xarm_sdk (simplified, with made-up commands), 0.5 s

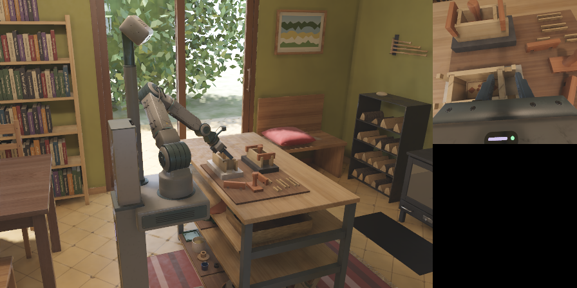R 443 367 130, 69 -2 -72, -2 -100 0, 41. Base. Camera -319 -1431 863, 34 88 -32, 94 -35 1
arm.set_servo_cartesian([442.6, 366.9, 129.6, -179.9, -43.8, -1.4])
arm.set_gripper_position(316)
base.move(0.0, 0.0, 0.0)

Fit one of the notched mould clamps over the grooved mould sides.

arm.set_servo_cartesian([420.0, 264.3, 113.6, -180.0, -43.6, -18.7])
arm.set_gripper_position(325)
